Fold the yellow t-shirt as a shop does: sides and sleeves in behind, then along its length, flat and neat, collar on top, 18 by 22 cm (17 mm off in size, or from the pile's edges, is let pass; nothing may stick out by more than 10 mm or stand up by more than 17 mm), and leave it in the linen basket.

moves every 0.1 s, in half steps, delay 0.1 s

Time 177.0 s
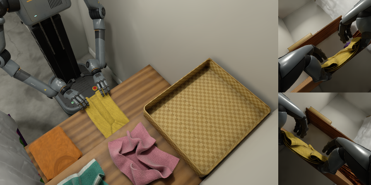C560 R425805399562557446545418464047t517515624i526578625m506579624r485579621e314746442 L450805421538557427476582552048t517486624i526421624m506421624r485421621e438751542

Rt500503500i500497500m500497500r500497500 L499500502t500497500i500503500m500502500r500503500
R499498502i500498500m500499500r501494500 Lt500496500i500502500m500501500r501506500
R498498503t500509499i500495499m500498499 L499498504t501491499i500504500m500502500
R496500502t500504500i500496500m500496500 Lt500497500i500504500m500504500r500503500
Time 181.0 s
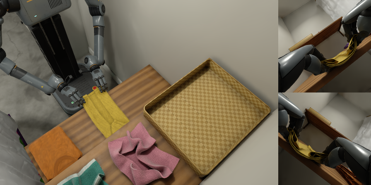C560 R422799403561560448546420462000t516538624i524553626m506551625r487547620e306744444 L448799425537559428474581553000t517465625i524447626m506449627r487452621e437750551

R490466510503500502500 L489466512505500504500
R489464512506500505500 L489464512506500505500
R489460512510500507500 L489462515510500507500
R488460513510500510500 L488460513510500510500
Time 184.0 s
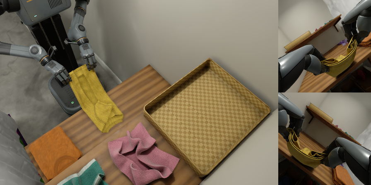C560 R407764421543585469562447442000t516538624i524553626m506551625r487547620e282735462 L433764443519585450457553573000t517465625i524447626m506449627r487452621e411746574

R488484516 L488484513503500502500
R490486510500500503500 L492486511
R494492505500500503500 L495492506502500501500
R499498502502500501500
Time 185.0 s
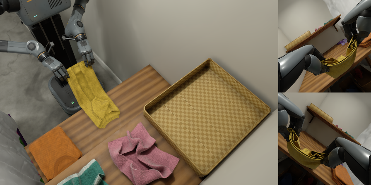C560 R405761423541586471563450441000t516538624i524552626m506551625r487547620e281733462 L431761446518586452457551574000t517465625i524447626m506449627r487452621e410745575

R514492483505500504500 L514494483506500505500
R518492478508500506500 L518492476508500506500
R520494475509500509500 L519492474507500507500
R522492474509500509500 L520490472507500507500
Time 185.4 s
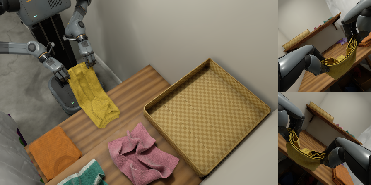C560 R408760420539589474565454439000t516537624i524552626m506551625r487547620e285735455 L434760442515589456455546577000t517465625i524447626m506449626r487452621e415749568

R522492474510500507500e529504447 L523492472510500507500
R524494470510500507500 L524494470511500508500
R526498467510500510500 L526496467510500510500
R527498465510500510500 L527498465510500510500
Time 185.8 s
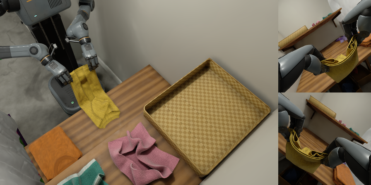C560 R413759414533592481567463436000t516537624i524552626m506551625r487547620e292736443 L439759436509592462452537580000t517465625i524447626m506449626r487452621e421752558

R527500465513500509500 L529500464511500508500
R529502464513500509500 L528502461513500509500
R531502461512500511500 L528502461512500511500e547498442
R530504458512500511500 L531504461512500511500e561492446
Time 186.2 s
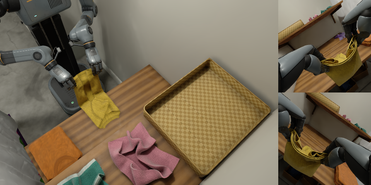C560 R418760406526596490570474433000t516537624i524552626m506551624r487547620e301736433 L445760428502596471450526582000t517465625i524447625m506449626r487452621e428753545

R531506461513500509500 L534506460512500511500e551490446
R531510461513500509500 L534508460512500511500
R532512459510500510500 L531512461511500508500
R532516459510500510500 L529516459511500508500e537484453
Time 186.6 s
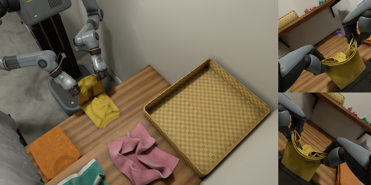C560 R424761399519598498571485432000t516537624i524552625m506551624r487547620e309735427 L451761421495598478449516584000t517465625i524447625m506449626r487452621e436751536

R531520461511500508500 L531518461510500510500e549478456
R530522462511500508500 L531520463510500510500e539480459
R527522465511500508500 L530522465510500510500e525482459
R525524466509500509500 L526526467509500509500
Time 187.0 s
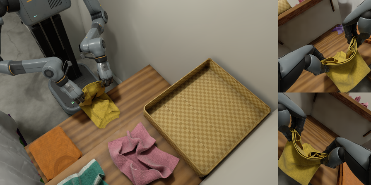C560 R432766389511599507572497431000t516537624i524552625m506551624r487547620e321733420 L458766412487598488448504585000t516465625i524448625m506449626r487452621e445746523

R523528468507500507500 L522528469508500506500
R521532471506500505500 L519532470506500505500e522480469
R522534474506500505500 L521534471505500506500e532476473
R520536475508500506500 L520534475507500507500e523478472
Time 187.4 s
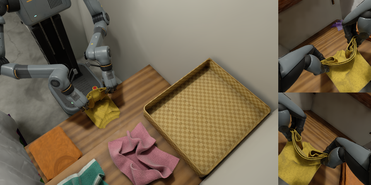C560 R436773383506599513572505431000t516537624i524552625m506551624r487547620e329732417 L463773405483598494448496585000t516465625i524448625m506449626r487452621e450742516

R519536477508500506500 L519534477508500506500e509484470
R515534479505500506500 L517534480506500505500e503486472
R513532482504500505500 L513532482504498505500e502486477
R513530485503500502500 L511530485505498504500e511484481
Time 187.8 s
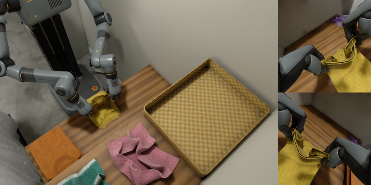C560 R440780378501598519572512431000t516537624i524552625m506551624r487547620e337731416 L467780400478598500448489585000t516465625i524448625m506449626r487452621e452738510

R512530487505500504500 L509530487503500502500e518480481
R511530488505500504500 L511530488503500502500e512484484
R510528490503500502500 L510528490502500504500
R506526492503500502500 L507526490502500504500
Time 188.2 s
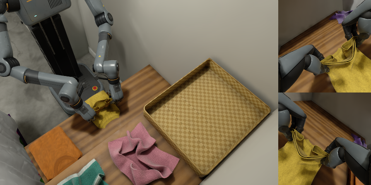C560 R443787375499598522572516432000t516537624i524552625m506551624r487547620e343730416 L469787397476597502449485584000t516465625i524448625m506449626r487452621e454735506

R506520492 L505522494503500502500e504486484
R505512496502500501500 L502512497
hold
hold
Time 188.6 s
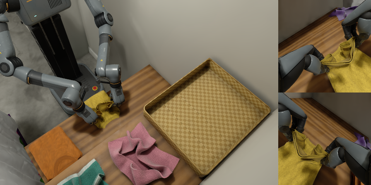C560 R444791374498597524571518432000t516537624i524552625m506551624r487547620e345730416 L470791396474596504449482584000t516465625i524448625m506449626r487452621e454733504

hold
R497500500
hold
hold
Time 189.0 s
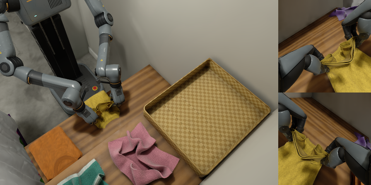C560 R443791374498597524571518432000t516537624i524552625m506551624r487547620e345730416 L470791396474597504449483584000t516465625i524448625m506449626r487452621e454733504

hold
hold
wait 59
R501504498502500501500 L501504498502500501500
R504508495503500502500 L505508496505500504500
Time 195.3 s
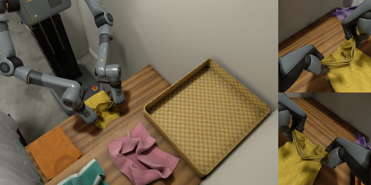C560 R443791374497597524571519432000t516537624i524552625m506551624r487547620e346730416 L470791396474596505449482584000t516465625i524448625m506449626r487452621e454733504

R505510494506500505500 L506510495505500506500
R506512492507500507500 L508512496505500506500
R506514492507500507500 L508514496508500506500
R505516494508500506500 L508514496508500506500
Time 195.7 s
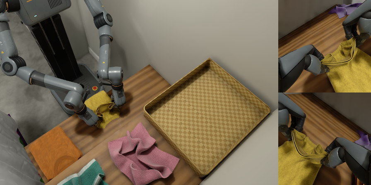C560 R444794372493596529570525433000t516537624i524552625m506551624r487547620e351728416 L472794395470595509450476583000t516465625i524448625m506449626r487452621e454730499

R505516494508500506500 L507514493508500506500
R506512492505500506500 L506514495508500506500
R505510494505500504500 L505512496506500505500
R502508497505500504500 L506510499505500504500
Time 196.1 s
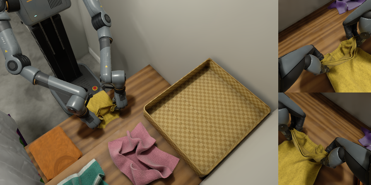C560 R445797371489593534569532435000t516537624i524552625m506551624r487547620e358725416 L473797394466593515451469581000t516465625i524448625m506449626r487452621e452725492

hold
R502500501
hold
hold
hold
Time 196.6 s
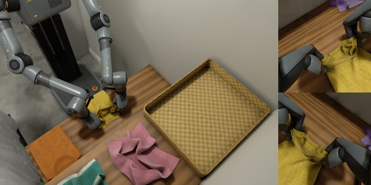C560 R446797371488593535569533435000t516537624i524552625m506551624r487547620e360724416 L473797394465592516451468581000t516465625i524448625m506449626r487452621e452723490

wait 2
R501500498498500499500 L501500498498500499500
R502500497495500496500t503519493i499488495m500496498r500501501 L504498495495500496500t502476492i499512496m500507496
R504500495494500495500t502507497i500500499m500504499r499508501 L504498495494500495500t501488496i500503498m500499497r499494500
R504500495494500495500t501503499i500502499m500504500r499507500 L504500495494500495500t501493498i500500499m500498498r500495500
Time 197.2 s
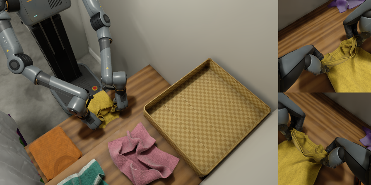C560 R446797370490594533569530434000t516537624i524552625m506551624r487548621e359725416 L474797393466593514451470582000t516465625i524447626m506449626r487452621e452724491

R505500496494500495500t501495500i501508500m500509501r499511500 L504502495494500495500t501500499i501494499m500493499r499493499
R505502496495500494500t501497500i500503499m500505501r500504500 L504502495494500495500t500497499i500498499m500498499r500497500
R505500496496500495500t501491500i501508498m500508500r499508500 L504502495495498496500t500503498i501494498m500493499r499493500
R505500496495500496500t500498500i500502499m500502500r500502500 L504500495495498496500t500501499i500497499m500498500r500496500
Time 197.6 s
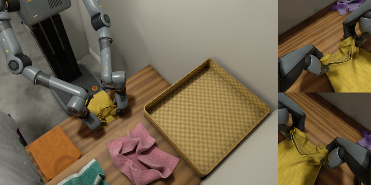C560 R447798369493596529570525433007t517535623i525559625m506559625r486558621e357726417 L475798392470595509450476583004t517464624i524443625m506443624r487445621e452725492

R506500495494500495500t500494500i501506500m500506500r499507500 L503500492495500494500t500508498i501492499m500493500r499492500
R505502496494500495500t500497500i500503501m500503500r500504500 L505500494495500494500t500505500i500496501m500497500r500495500
R504500495494500495500t500492500i501508501m500508500r499509500 L502500494494500495500t500509501i501493501m500492500r499491500
R504500495494500495500t500498500i500502500m500502500r500502500 L504500495494500495500t500504501i500497501m500496500r500495500
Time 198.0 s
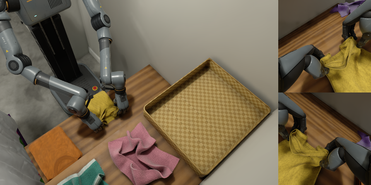C560 R449798368496597525571520432019t517529623i525564624m506564625r486565621e357727417 L476797391473596505449481584017t517470623i525436624m506437624r486437621e452726493

R505500494495500494500t500494500i501506500m500506500r499506500 L504500495494500495500t500508500i501493500m500491500r499491500
R505500496495500494500t500498500i500501500m500502500r500501500 L504500495494500495500t500502500i500498500m500498500r500498500
R505500496494500495500t500493500i501507500m500507500r499507500 L504500495494500495500t500507500i501494500m500494500r499494500
R505500496495500496500t500498500i500502500m500502500r500502500 L504500495495500496500t500502500i500498500m500498500r500499500
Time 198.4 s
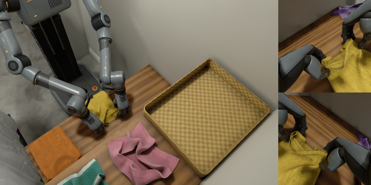C560 R450798367500598520572514432029t517524623i526570625m506570625r485570621e356728418 L476798389476597501448487585029t517476623i526430625m506430624r485430621e452728495

R505500496495500496500t500493500i501506500m500506500r499506500 L504500495496500495500t500507500i501493500m500493500r499493500
R504498495494500495500t500498500i500502500m500501500r500502500 L505500494495500494500t500502500i500498500m500498500r500498500
R504498495494500495500t500493500i501507500m500507500r499507500 L504500495494500495500t500507500i501494500m500494500r499493500
R504498495495500494500t500490500i501509500m500509500r499509500 L502498497494500495500t500510500i501491500m500491500r499491500
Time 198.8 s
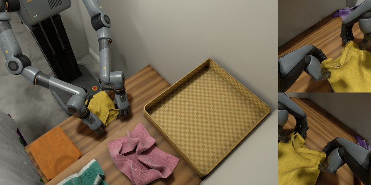C560 R451798366503599516572509431039t517519623i526575625m506575625r485575621e355729418 L478798388480598497448492585040t517481623i526425625m506425624r485425621e451728495

R504500498t500491500 L502498497t500509500
hold
hold
Rm500501500
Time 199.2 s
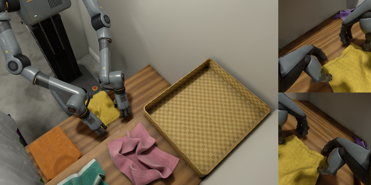C560 R451798365506599514572506431057t517510623i527583625m506583625r484584621e355729418 L478797387482598495448495585058t516490623i527416625m506416624r484416621e451729495

hold
hold
R498488503496502502500 L496488502498500499500
R496476505493506503500t500501500m500499500 L495476504t500499500i500501500m500501500r500501500
R494468505493506503500e476502492 L495468506497500498500
